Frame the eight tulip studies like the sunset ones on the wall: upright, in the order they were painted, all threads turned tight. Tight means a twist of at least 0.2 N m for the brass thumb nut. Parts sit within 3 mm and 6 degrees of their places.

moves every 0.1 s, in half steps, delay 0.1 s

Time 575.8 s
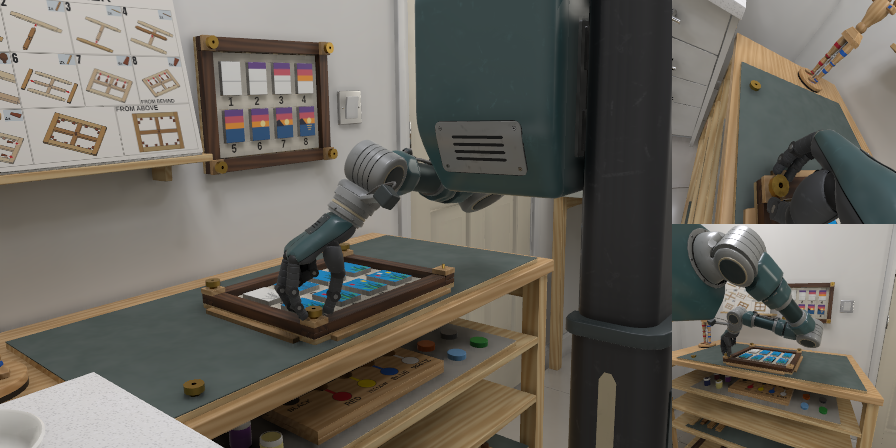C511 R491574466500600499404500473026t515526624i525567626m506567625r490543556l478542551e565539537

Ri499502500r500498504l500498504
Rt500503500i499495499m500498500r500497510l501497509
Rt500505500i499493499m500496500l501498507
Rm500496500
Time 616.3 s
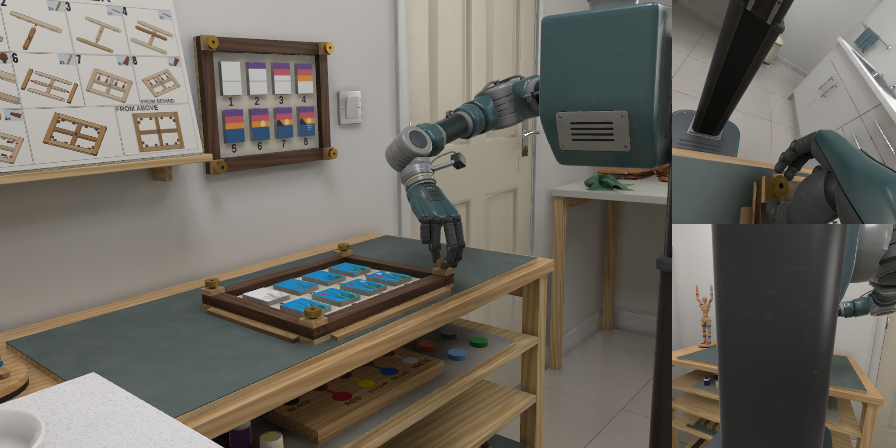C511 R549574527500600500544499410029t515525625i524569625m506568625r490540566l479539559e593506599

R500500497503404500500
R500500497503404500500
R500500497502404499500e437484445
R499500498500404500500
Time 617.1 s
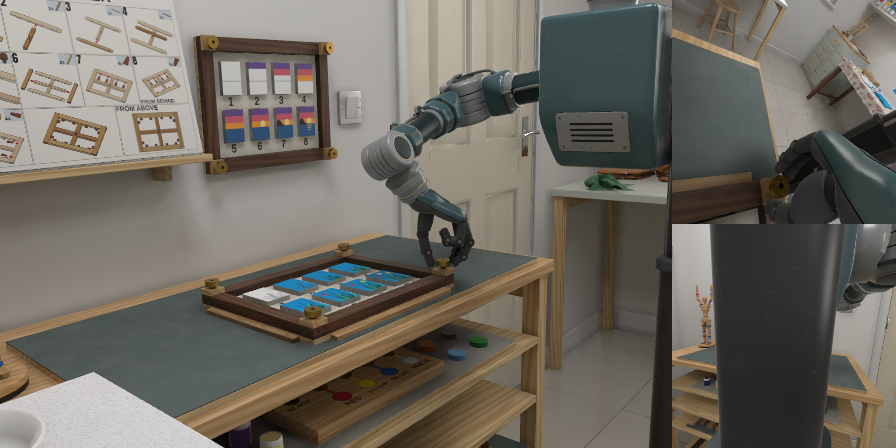C511 R548574527500600500597500524029t515525625i524569625m506568625r490540566l479539559e569503579

hold
hold
Rt500503499m500498500
Rt500507499i500496500m500495500
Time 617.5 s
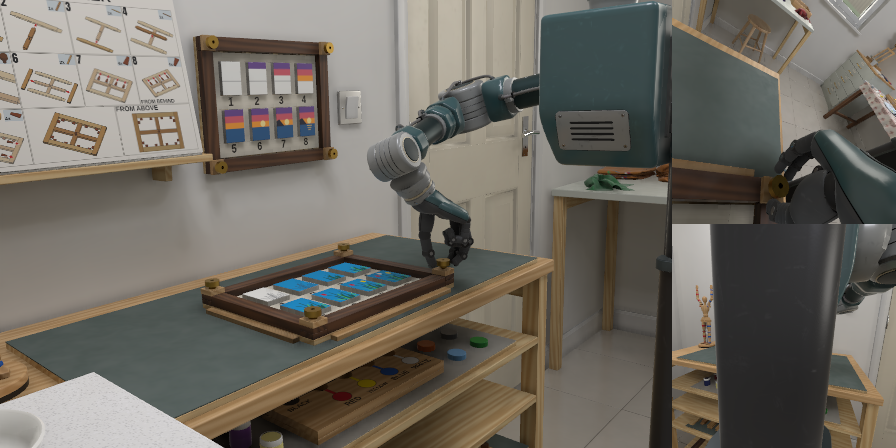C511 R548574527500600500593500538028t515525625i524569625m506568625r490540566l479539559e569506578

Rt500506500
Ri500496500m500495500
Rt500498500i500496500m500499500
Rt500502499i500501500m500499499
Rt501510497i499498499m500496498r500500499l500500499
Rt502516495i499495498m500493497r500500497l501500497
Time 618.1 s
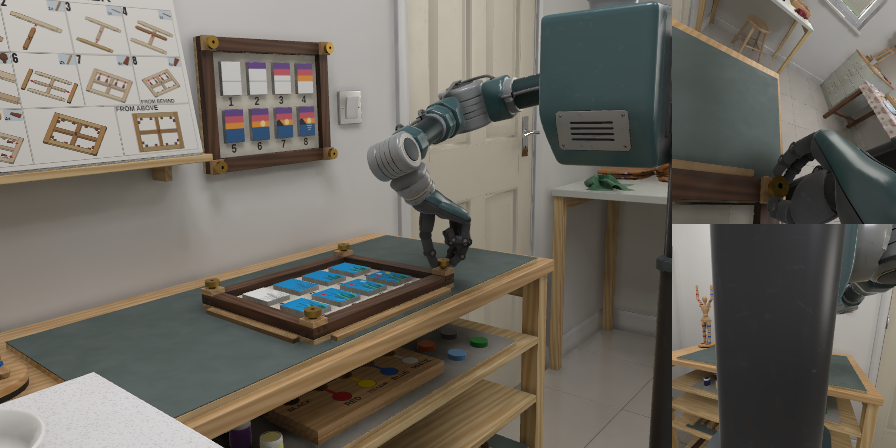C511 R548574527500600500593500537021t515529624i524565625m506564625r490540566l479539559e569505578

R502500499502502499500t502518495i499492498m500492497
R502500499500532500500r500500497l501501497e504490509
R502500499500572500500m500492497r500500497e521492529
R501500502500596500500l500500498
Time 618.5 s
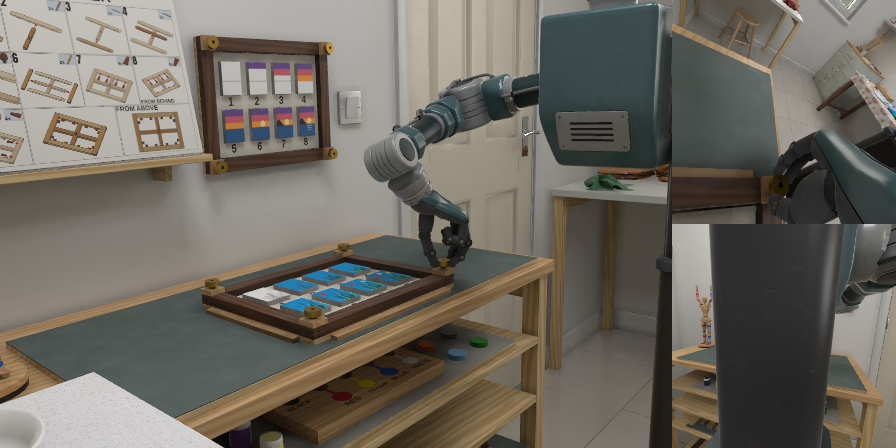C511 R548574526500600500597500523018t515531624i524564625m506563625r490540562l479540556e569505578

R503500500499600498500r500500497l500500498
R503500500498600501500
R502500499498600501500r500501497l500501498
R502500499500602500500
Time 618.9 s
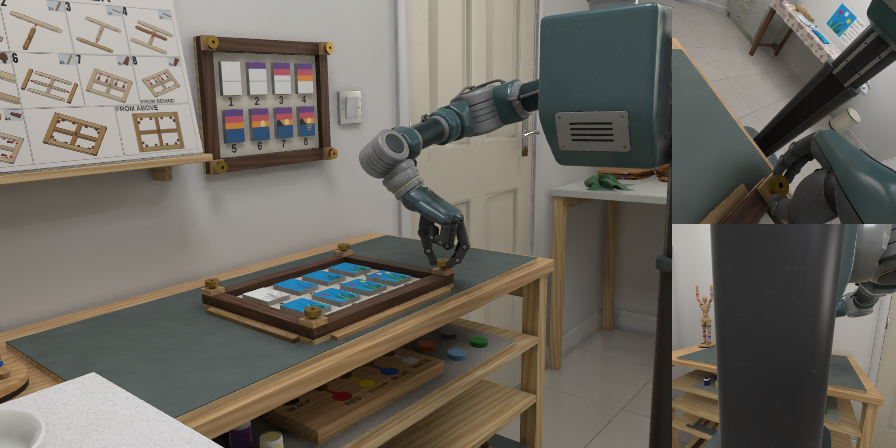C511 R548574527500600500588500453018t514531624i524564625m507563625r490540559l479540553e579508588

R502500499500602500500e579508553
R502500499498600501500r500501499l500501499
R503500498498600501500
R503500498500602500500
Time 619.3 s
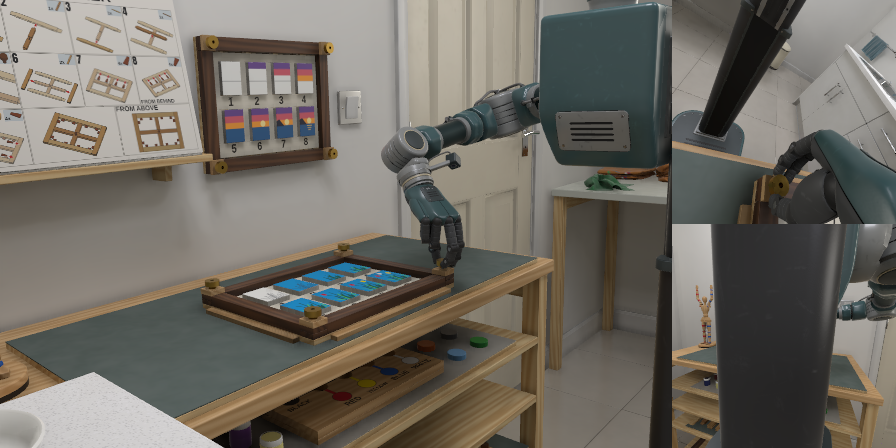C511 R548574527501600500534499406018t514531624i524564625m507564625r490542557l478541552e595510598

R502500499501602502500r499501499l500500499e578488534
R500500497500598503500
R502500496500592503500e568522514
R504500495498592501500e575580494
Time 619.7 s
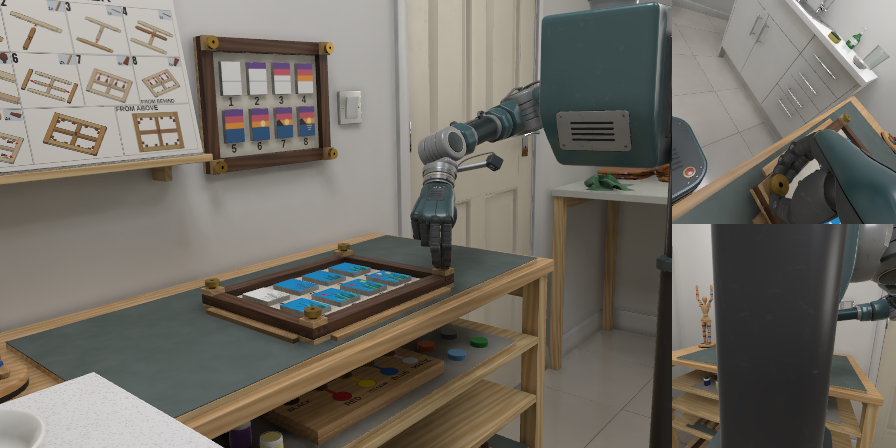C511 R549574527500600500464500407018t515531624i524564625m507564625r490542556l478542551e610509605

R502500496500594500500e570606477
R502500496500598500500
R499502496501600502500
R499500496501602502500
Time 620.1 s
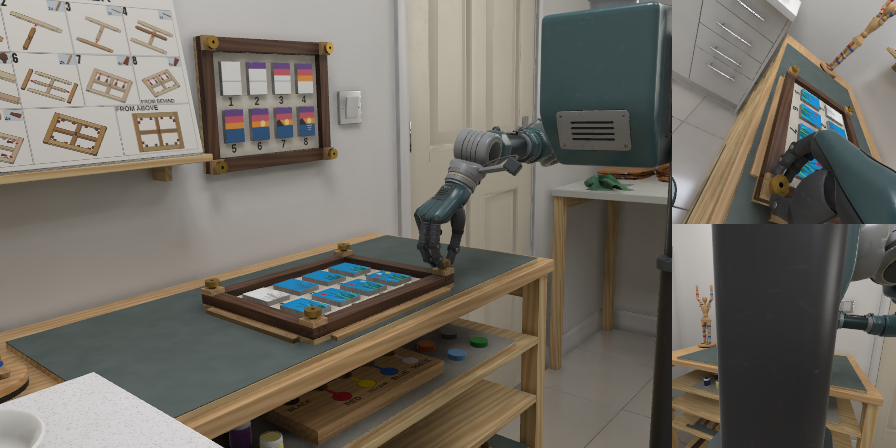C511 R549574526500600499413500451018t514531624i524564625m507564625r490543556l478542551e623526602

R499500496503602500500
R499500496503596500500
R499500496503584500500t504516495m499491497
R499500498501560502500e464544452
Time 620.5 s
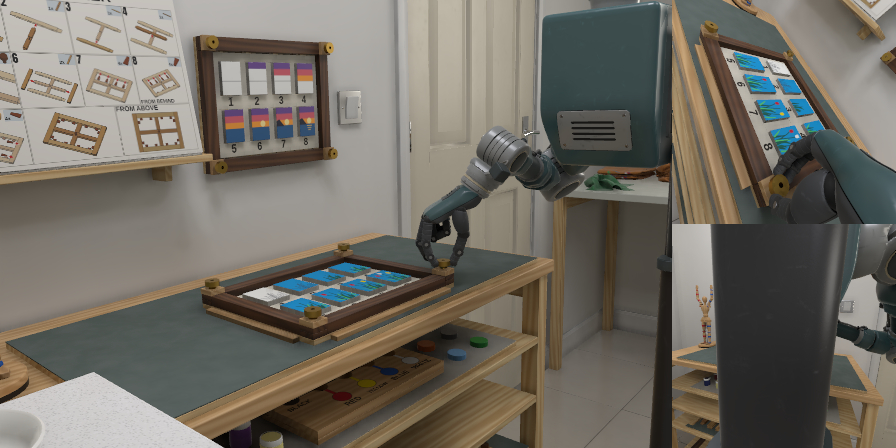C511 R549574526499600499402499518018t514531624i524564625m507564625r490543556l478542551e620544590

hold
R499500498502508499500
hold
hold
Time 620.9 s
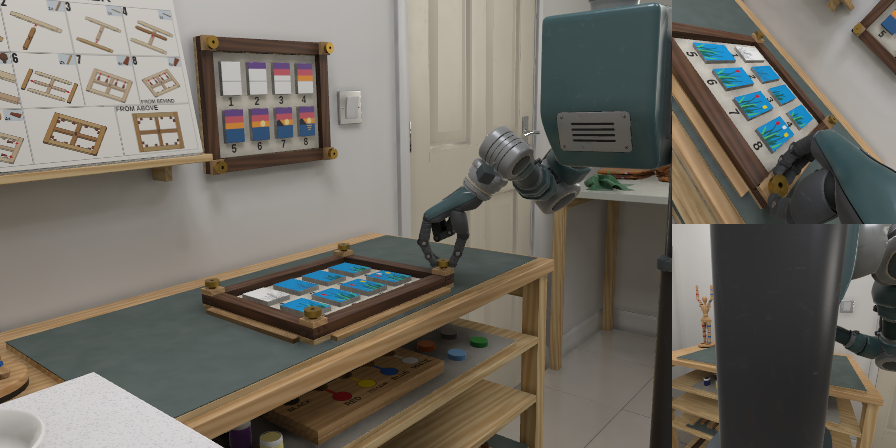C511 R549574526499600500407499537017t516531624i524564625m506563625r490543556l478542551e616550584

hold
R500500497502486499500t501509498i499497499m500496499
R500500497502468499500t500499500i500499500m500499500
R500500497500440500500i500501500m500501500
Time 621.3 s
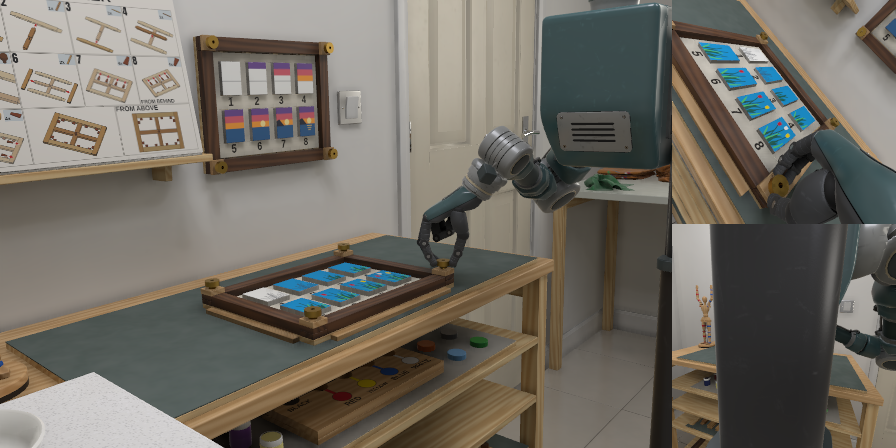C511 R549574526500600500405500531018t517530624i524564625m506563625r490543556l478542551e616549585

R500500497500416500500t499499500i500501500m500502500e545430567
R502500499500404500500t500499500i500502500m500503500
R500500497500402500500t500498500i500503500m500503500
R500500497497402500500t500497500i500503500
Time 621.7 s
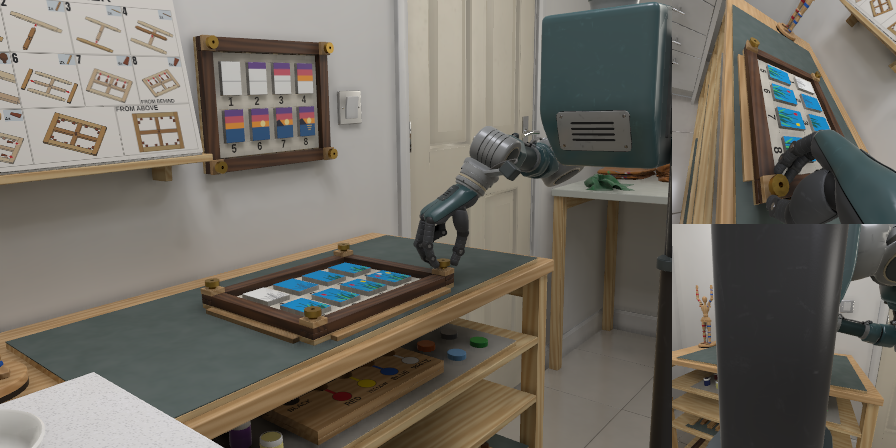C511 R549574526500600501404500472023t516528625i524567625m506566626r490543556l478542551e623537596

R499498498497404500500i500502500m500502500r500500501l500500501
R497498500498406501500t499499500i500499500r500499502l501498502
R499498498500406500500i500499500r500498506l501497503
R499500498500404500500r500500504l500499504
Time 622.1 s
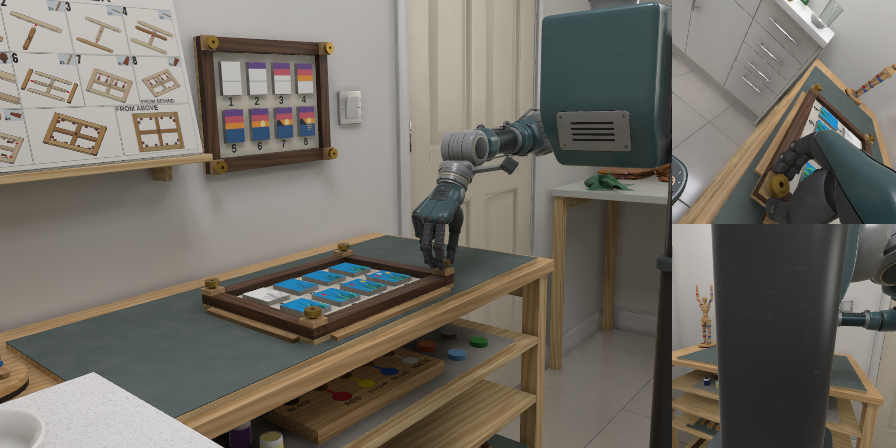C511 R549574527499600500444500417027t516525625i524568625m506568626r490542558l478540552e620521604

R499500496499404498500r500500503l500500503
R499500496499402498500m501500500r500500502l501500502
R499498496500402500500r500500502l501500502
R500498497500402500500r500500502
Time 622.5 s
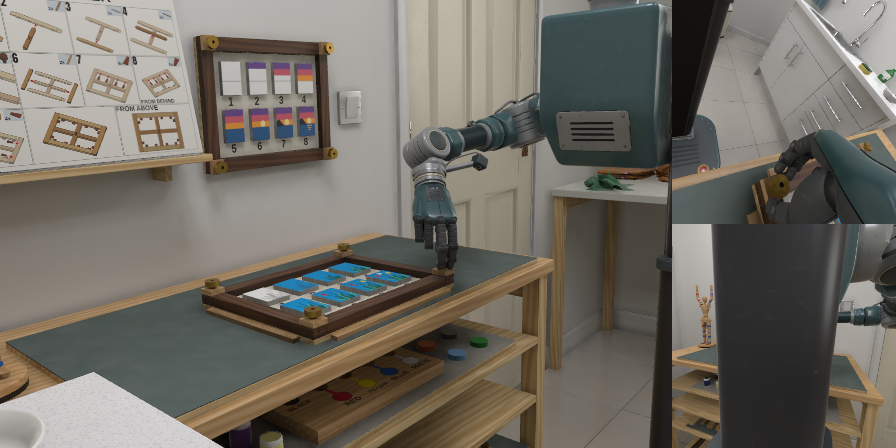C511 R549574527500600499510499400028t516525625i524568625m506568626r490541562l478539556e607516602

R500500497500402500500r500500502l500500502
R500500497502402499500r500500502e417488455
R499500496502402499500l500500502
R499500496503402500500r500499501
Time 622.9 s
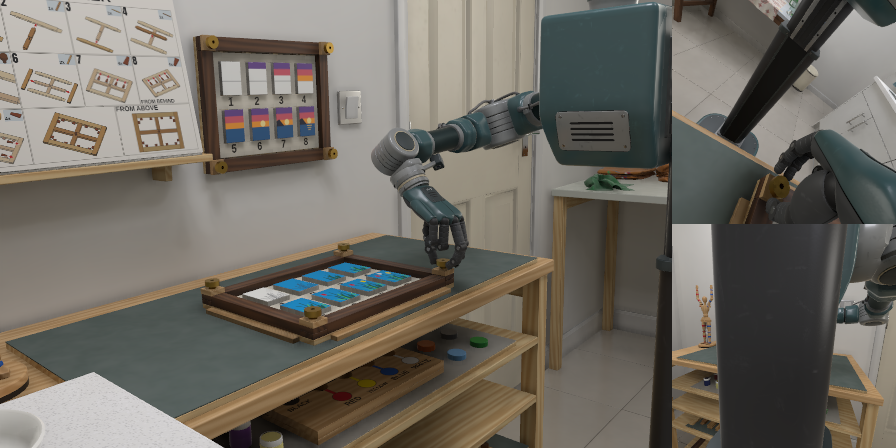C511 R549574527500600499572499431027t516525625i524568625m507568626r490541565l478539558e590516594

R500500497501402502500e434482452
R502500499502402499500r500499501
R500500497502404499500e438452454
R499500496500414500500
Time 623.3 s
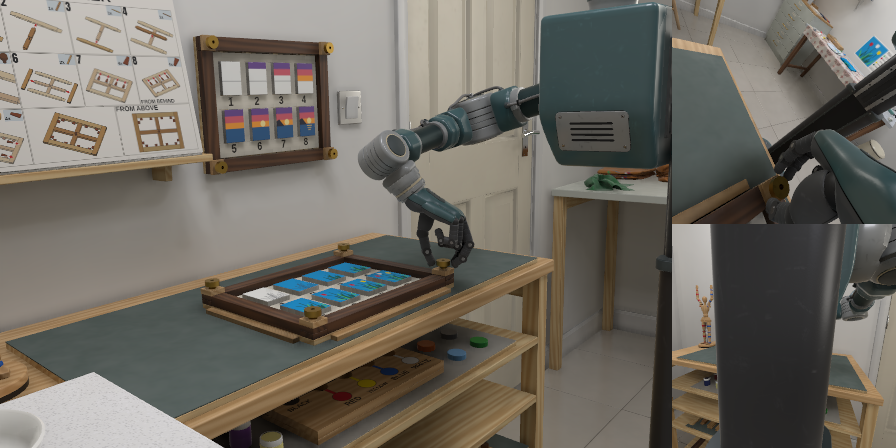C511 R549574527501600500600499494027t516525625i524568625m507568626r490540566l478539559e576512584

R500500497501428502500e471484471
R502500499502456499500e491512484
hold
hold
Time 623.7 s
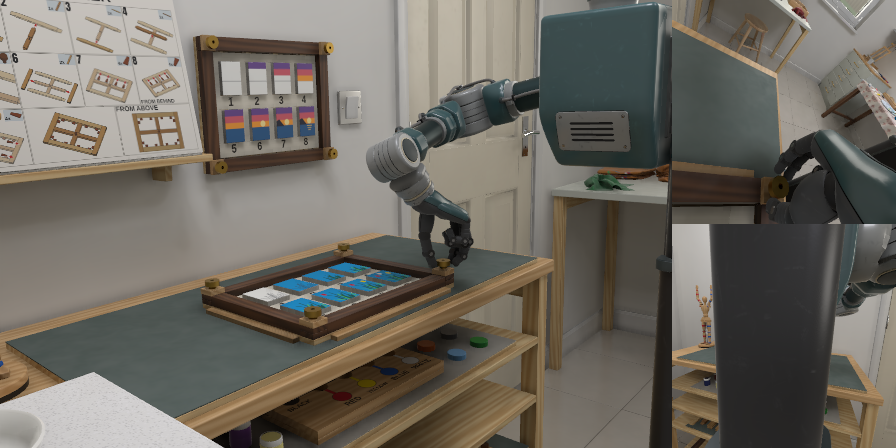C511 R549574527501600500593499537027t516525625i524568625m507568626r490540566l478539559e570508578

R500500497
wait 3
R502500496
hold
hold
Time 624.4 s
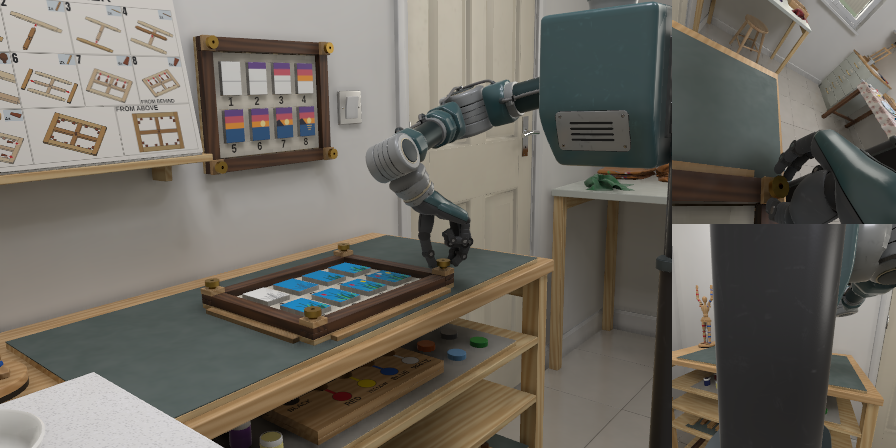C511 R549574527501600501593499537027t516525625i524568625m507568626r490540566l478539559e569508577

hold
Rt499506500i500495500m500494500
hold
Rt500506500i500495500m500494500
Rt500502500i500499500m500499500
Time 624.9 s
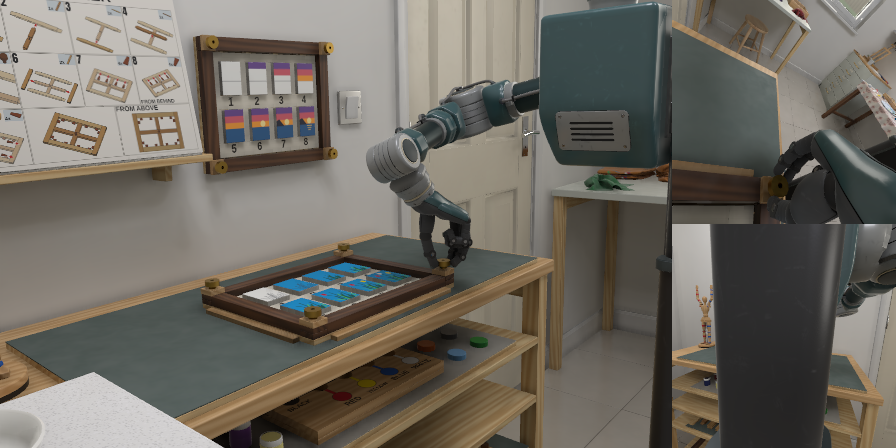C511 R549574526501600500593499537021t515528625i524565625m507564626r490540566l478539559e569508577

Rt501508498i499497499m499496498r500500499
Rt501515496i499494498m499493497r500500497l501500497
Rt502519493i499491497m499491496
Rt501518494r500500497
R502498499498518501500t501519494i498491497r500500497l501501498e506498508
R500498500498556501500l501501498e515486524
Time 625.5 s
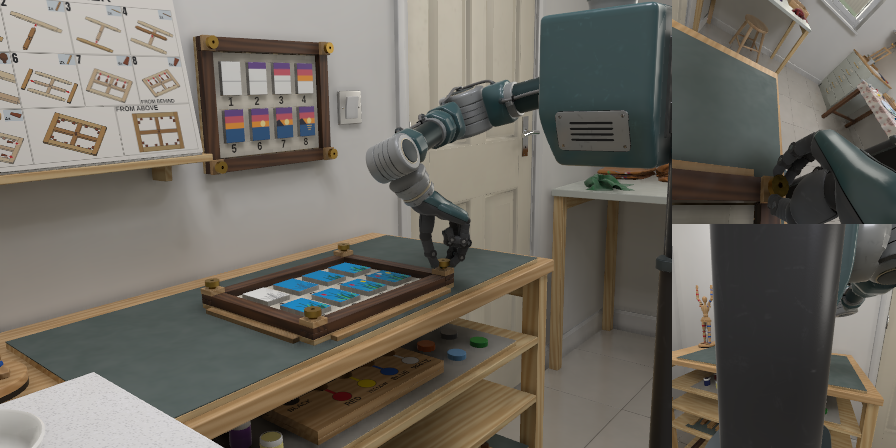C511 R548574526501600500593499536017t515530624i524563625m506562625r490540563l479539557e569509577

R500498500500586503500r500500497l500500498
R500498500500598503500l500500498e545506547
R502498499498602501500m500491497r500501497l500500498e561526552
R502498499498602501500
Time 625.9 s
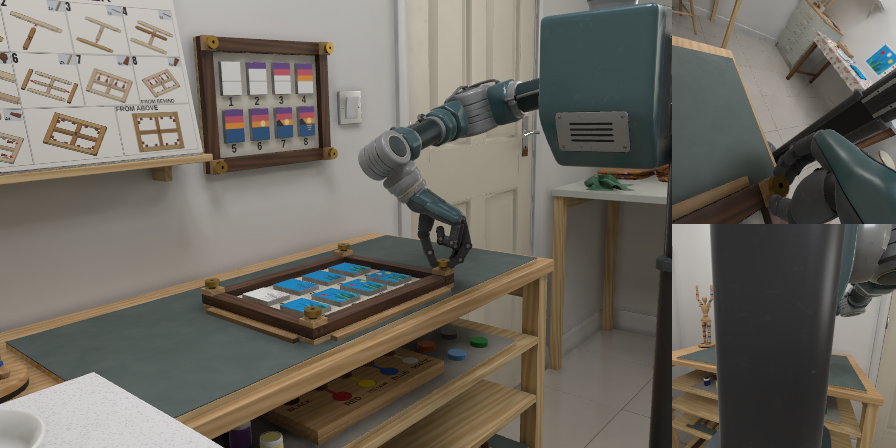C511 R548574527500600500599500485017t514530624i523563625m506562625r490540560l479540554e575508584

R502498499498600501500t503518494r500501498l500501498
R502498499500600500500
R502500499500600500500e580508548
R502500499500600500500m500491496r500501499l500501499
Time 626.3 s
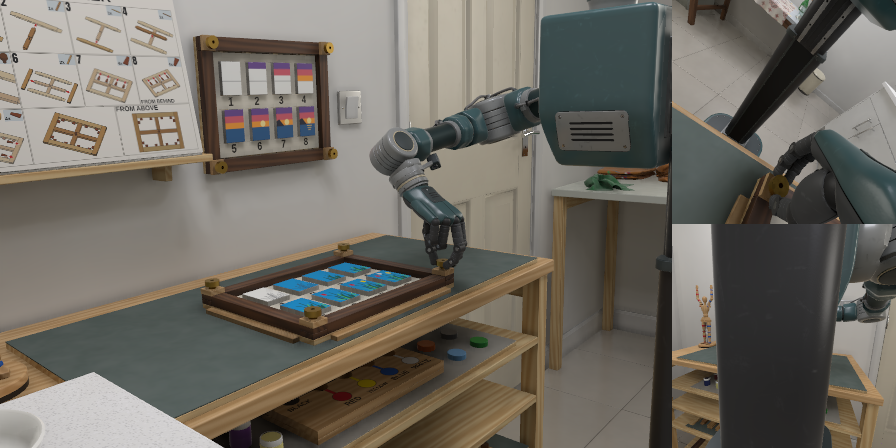C511 R548574527500600500563500422017t514530624i523563625m506562626r490541557l478541552e590514595

R502498499500600500500
R500498497501600502500
R500500497501600502500r499501499e571492529
R502500496500598503500e572512519
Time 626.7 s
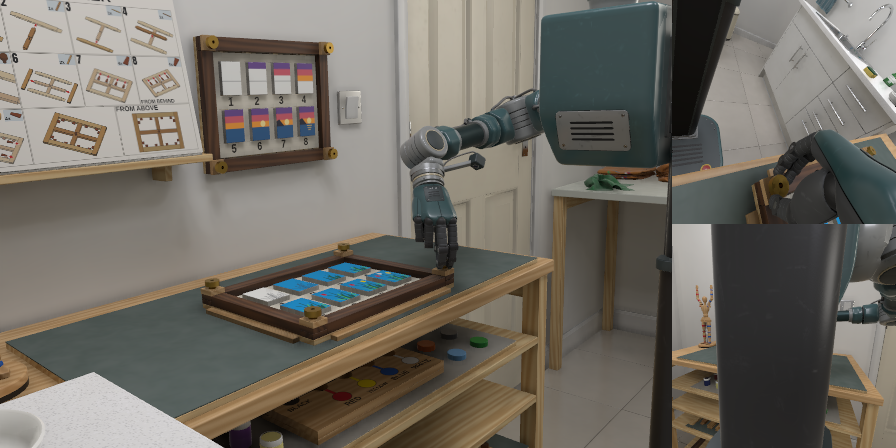C511 R549574527500600501496501400017t514531624i523564625m506563626r490542556l478542551e607514603

R502498496498596501500e575564497
R502498496500598500500e569594479
R502500496501600502500
R502500496503602500500
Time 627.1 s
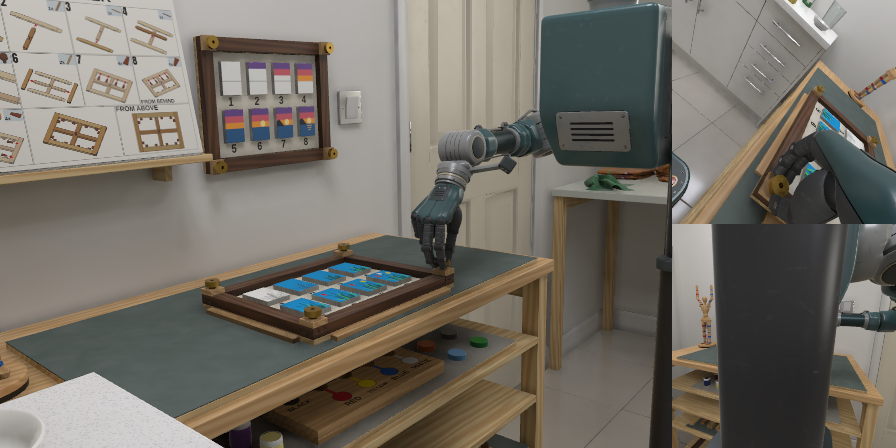C511 R549574526501600500432500427017t514531624i523563625m506563625r489542556l478542551e621524603

R499498496501602502500
R499498496501602502500
R499498496503598500500
R499498496502586499500t504518494m500490496r500501500e450558440
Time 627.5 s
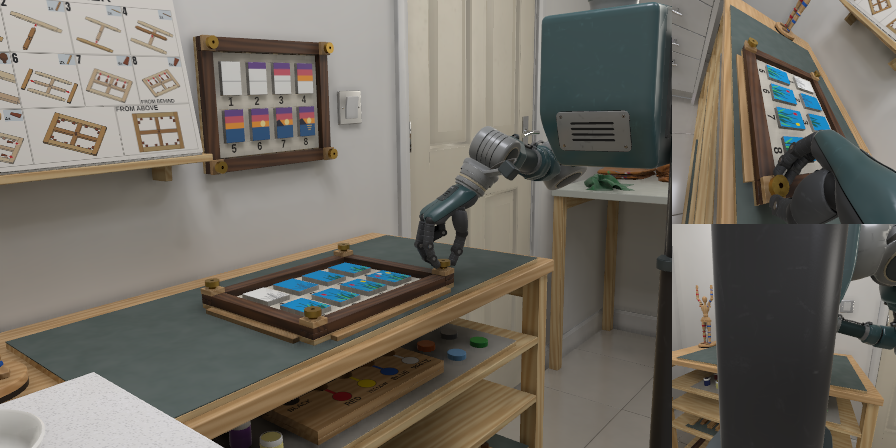C511 R549574526500600499400500491017t513531624i523564625m506563625r489542556l478542551e623541594

R499498496502566499500
R500498497503534500500
R500498497503512500500
hold
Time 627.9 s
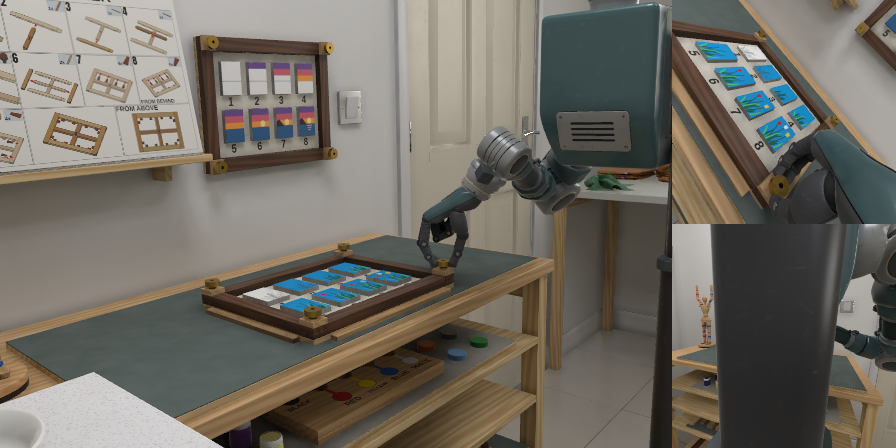C511 R549574526500600499407500537017t514530624i523563625m506562625r490543556l478542551e616550584

hold
R499498496502486499500t502511497i499494499m500494498
R500498497502468499500t500502500i500499500m500499500
R500498497500440500500t500499500i500501500m500501500e531448555
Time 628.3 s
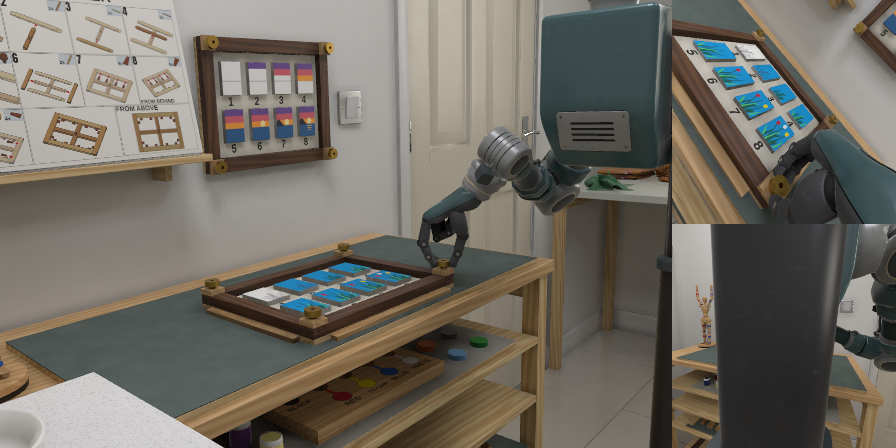C511 R549574526500600500406500535018t514530624i523563625m506562625r490543556l478542551e616550584

R500500497500416500500t500499500i500501500m500502500
R500500497500404500500t500499500i500502500m500502500
R500500497499402498500t500498500i500503500m500502500
R500498497499402498500t500497499i500503499m500503499
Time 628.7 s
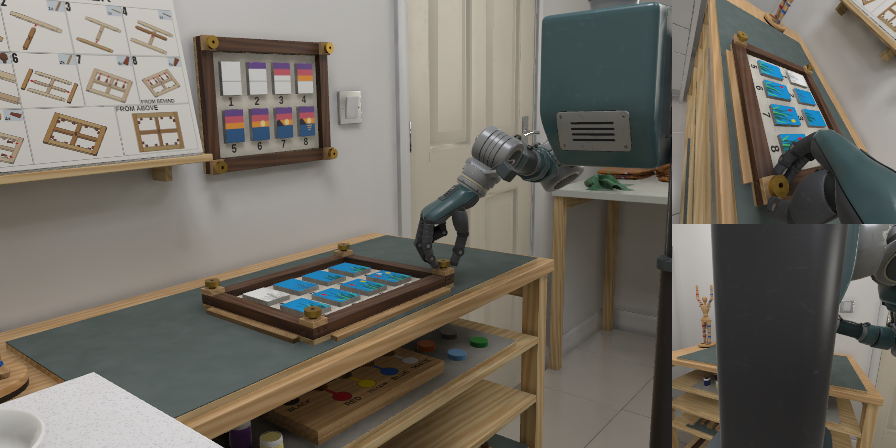C511 R549574526500600501402500481022t515528625i524566626m506565626r490543556l478542551e622537596

R499498498499402498500i500501499
R500500500500404500500
R499500498498406501500t500499500m500501500r500498503l501498504
R499500498499406498500i500500501r500499503l500499503
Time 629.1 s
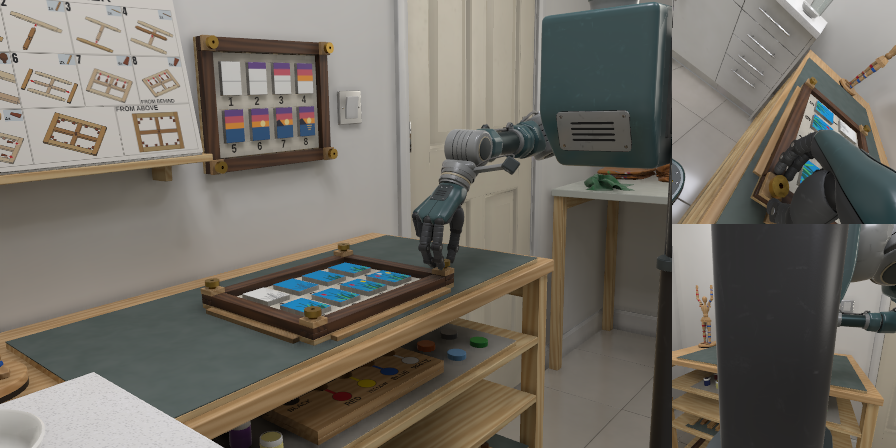C511 R549574526500600501437501422028t515525624i524568625m506568625r490543556l478542551e619521604

R499500498499404498500i500501501r500498506l501498505
R500500497500402500500r500500504l500499503
R499498496500400500500r500500504l500500503
R499498496500400500500r500500502l500500502
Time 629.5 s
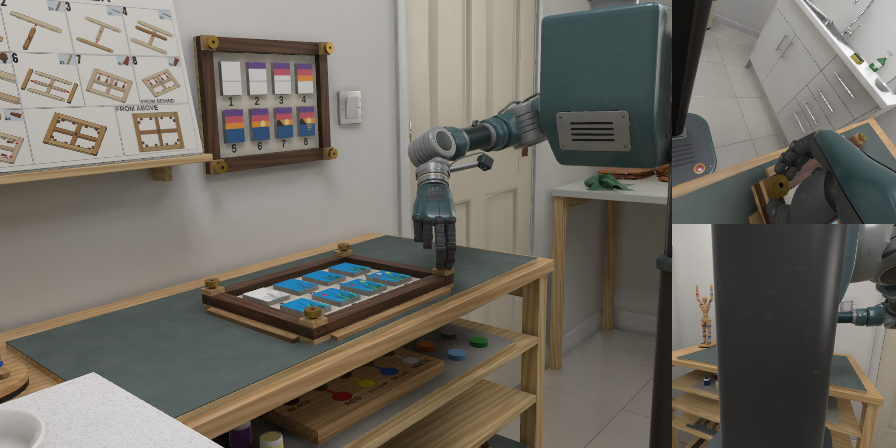C511 R549574527499600501501501400029t514524624i524568625m506568625r490541562l478539556e607517602

R500500497500402500500r500500502
R500500497502402499500r500500502l501500501e419484458
R500500497502402499500l501500501
R500500497502402499500r500499501l501500501
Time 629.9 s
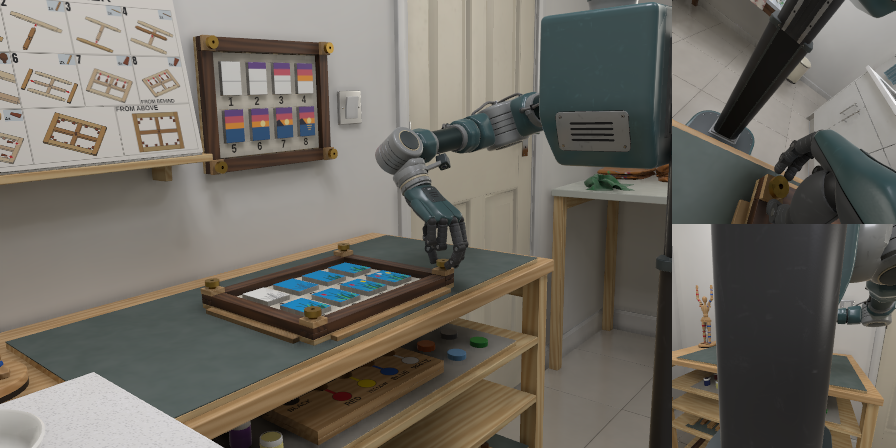C511 R549574527499600500566500425029t514524624i524568625m506568625r490541565l478539558e590516594

R500500497503402500500r500499501
R500500497503402500500e440478453
R499500496500404500500e439452455
R499500498500414500500
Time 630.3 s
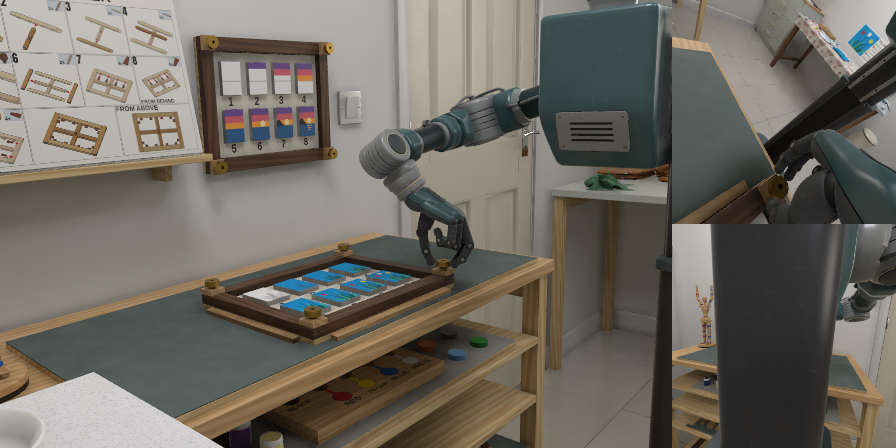C511 R549574527499600500599501487029t514524624i524568625m506568625r490540566l479539559e576512584

R499500498502428499500t501501500e471486471
R502500499502456499500e490512483
hold
R502500499
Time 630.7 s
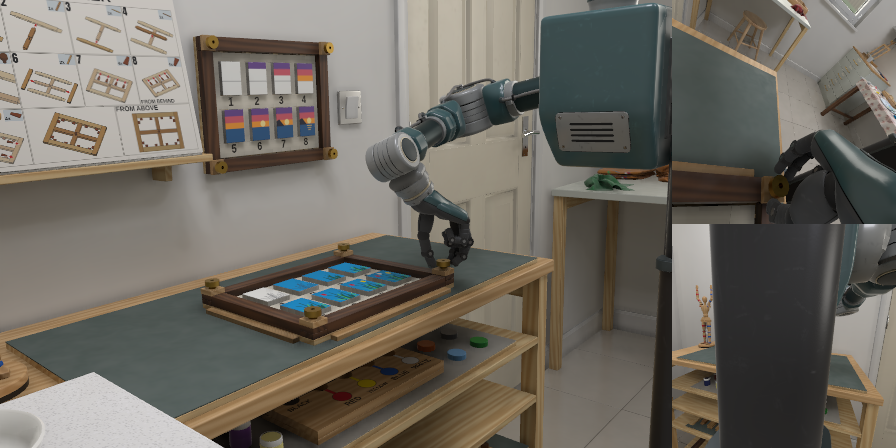C511 R548574526500600499593500537028t515525624i524568625m506568625r490540566l479539559e570508578

hold
R500500497500500500500t500501500i500497500m500498500
Rt500504500i500495500m500496500
Ri500495500m500496500
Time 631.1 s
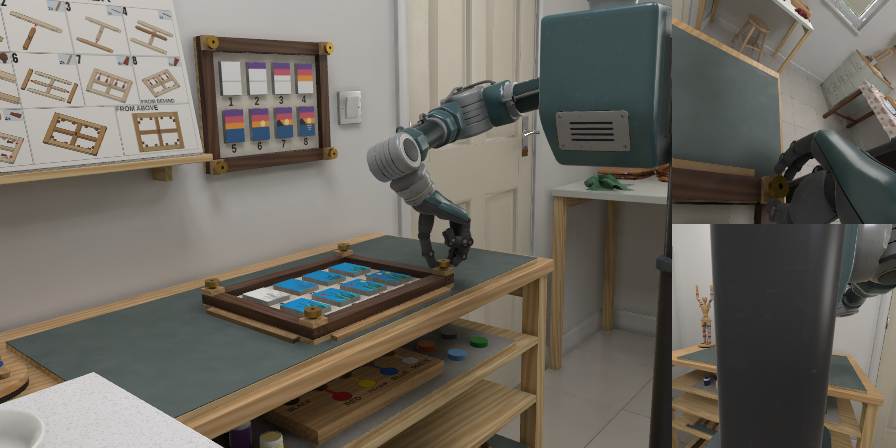C511 R548574527500600499593500538026t515526624i524567626m506567625r490540566l479539559e570509578

Rt500503500i500494500m500496500
Rt500503500i500499499m500496500
Rt500502500i500498499m500499500
Rt500508498i499495498m500497498r500500498l500500499
Rt501514496i499492498m500494497r500500497l500500497
R500500497500504500500t501510497i499493498m500495498r500500497
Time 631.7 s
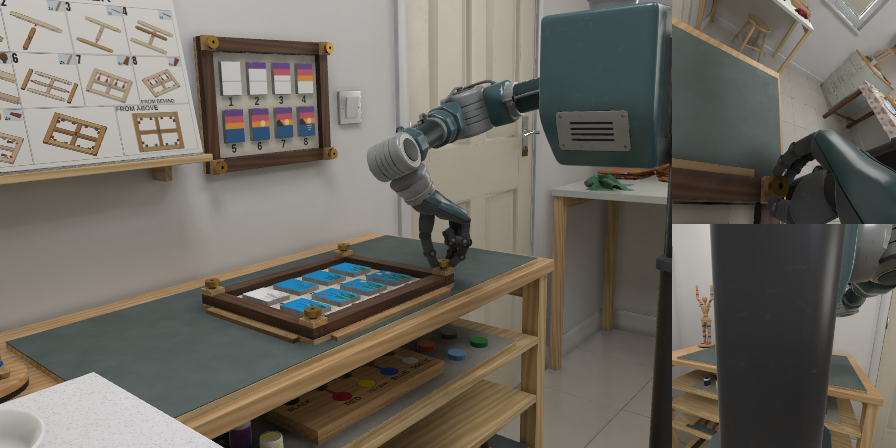C511 R548574527500600499593500538019t515529624i524563625m506564625r490540565l479539558e570509578

R500500497500536500500t501510497m500495498r500500497l501501498e504480512
R502500499501574502500i499493498r500500497l501501498
R502500499501596502500t501511497r500500497l501501498e538506541
R503500498498600501500i498492498m500494498r500500497l500500498
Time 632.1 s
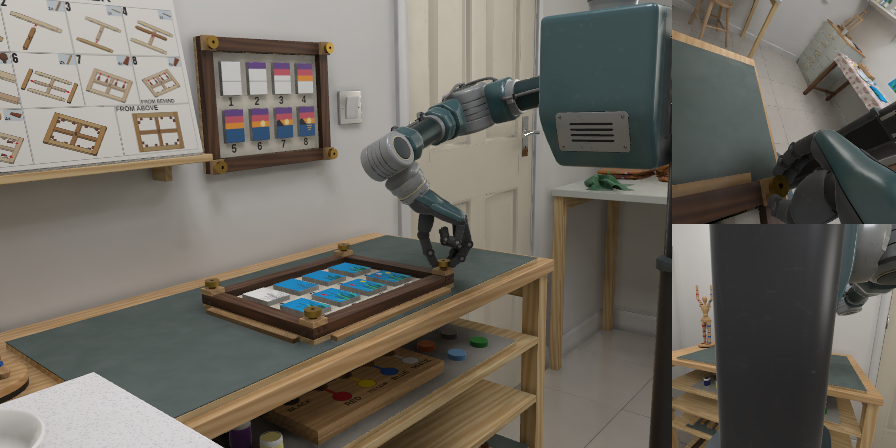C511 R548574527500600500600500504018t515530624i524563625m506563625r490540561l479540555e571507581

R500500497497600500500t502512497r500501497l500500498
R500500497499600498500l500500498
R500500497500602500500t502513496r500501498l500501498
R502500499500600500500r500501498
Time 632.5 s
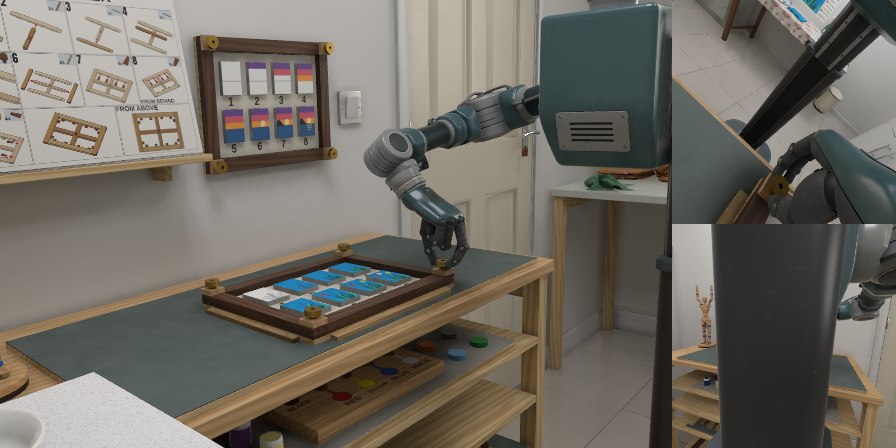C511 R549574526500600500577500436018t515529624i524562625m506563625r490541558l479541552e583511591

R502500499498600501500t502514496l500501499
R500500497500600500500t503515496i499492498m500494498r500501499
R500500497500600500500t503516495i499491497m500493497r499502499e583498538
R500500497500600500500
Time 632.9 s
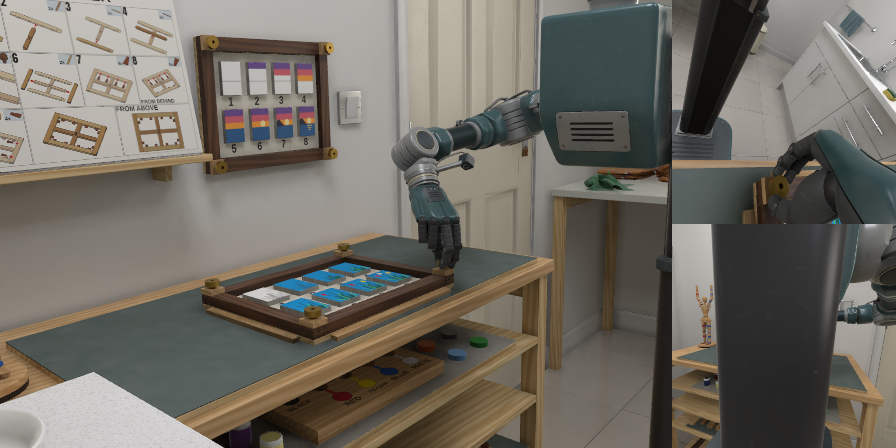C511 R549574526500600500515500401018t515530624i524562625m506563625r490542556l478542551e601515600

R503500498501598502500
R504500495500596500500m499493497e573538508
R502500496500598500500e578586487
R502502496500600500500e564596472
